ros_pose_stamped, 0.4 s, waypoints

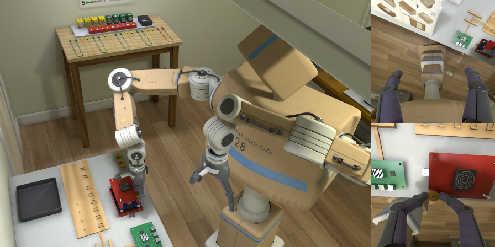R 252 -384 916, 0 0 -100, -40 -92 0, 19, tips 0 -18 145, 0 18 146. L 284 -21 1233, 0 0 -100, 0 -100 0, 126, tips 0 75 146, 0 -74 147. Base. Camera 925 389 2095, -60 -50 -62, -66 75 5
right_pose: {position: {x: 0.2517, y: -0.3837, z: 0.9162}, orientation: {x: 0.979, y: -0.206, z: 0.000, w: 0.002}}
right_gripper: {position: 0.0193}
right_thumb: {thumb_x: 0.0000, thumb_y: -0.0176, thumb_z: 0.1454}
right_index: {index_x: 0.0000, index_y: 0.0184, index_z: 0.1464}
left_pose: {position: {x: 0.2836, y: -0.0206, z: 1.2328}, orientation: {x: -1.000, y: 0.000, z: 0.001, w: 0.001}}
left_gripper: {position: 0.1261}
left_thumb: {thumb_x: 0.0000, thumb_y: 0.0746, thumb_z: 0.1460}
left_index: {index_x: 0.0000, index_y: -0.0740, index_z: 0.1466}
base: {forward: 0.0000, left: 0.0000, turn_left: 0.000}

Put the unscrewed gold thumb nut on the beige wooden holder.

right_pose: {position: {x: 0.2517, y: -0.3838, z: 0.9187}, orientation: {x: 0.984, y: 0.181, z: -0.001, w: 0.001}}
right_gripper: {position: 0.0046}
right_thumb: {thumb_x: 0.0000, thumb_y: -0.0073, thumb_z: 0.1417}
right_index: {index_x: 0.0000, index_y: 0.0029, index_z: 0.1404}
left_pose: {position: {x: 0.2836, y: -0.0207, z: 1.2328}, orientation: {x: -1.000, y: 0.000, z: 0.001, w: 0.001}}
base: {forward: -0.0001, left: 0.0000, turn_left: 0.000}
